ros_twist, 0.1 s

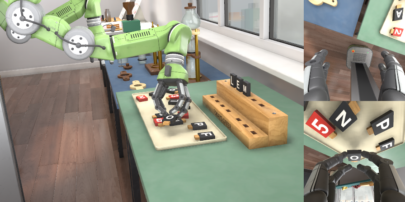R 407 -404 71, -34 -40 -85, 69 -72 6, 32, tips 18 -23 147, 18 24 147, -18 14 144, -18 -14 144. L 346 169 146, 6 -5 -100, 10 -99 5, 126, tips 18 74 147, 18 -74 147, -18 -74 147, -18 74 147. Base. Camera -14 -1406 460, 33 89 -31, 93 -36 -8

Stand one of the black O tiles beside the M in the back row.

right_twist: {linear: {x: 0.197, y: -0.065, z: 0.085}, angular: {x: 0.15, y: -1.30, z: -0.65}}
right_gripper: {position: 0.016}
right_thumb: {thumb_x: 0.000, thumb_y: 0.000, thumb_z: 0.000}
right_index: {index_x: 0.000, index_y: 0.000, index_z: 0.000}
right_middle: {middle_x: 0.000, middle_y: 0.000, middle_z: 0.000}
right_ring: {ring_x: 0.000, ring_y: 0.000, ring_z: 0.000}
left_twist: {linear: {x: 0.000, y: 0.000, z: 0.000}, angular: {x: 0.00, y: 0.00, z: 0.00}}
left_gripper: {position: 0.126}
left_thumb: {thumb_x: 0.000, thumb_y: 0.000, thumb_z: 0.000}
left_index: {index_x: 0.000, index_y: 0.000, index_z: 0.000}
left_middle: {middle_x: 0.000, middle_y: 0.000, middle_z: 0.000}
left_ring: {ring_x: 0.000, ring_y: 0.000, ring_z: 0.000}
cmd_vel: {linear: {x: 0.000, y: 0.000}, angular: {z: 0.00}}
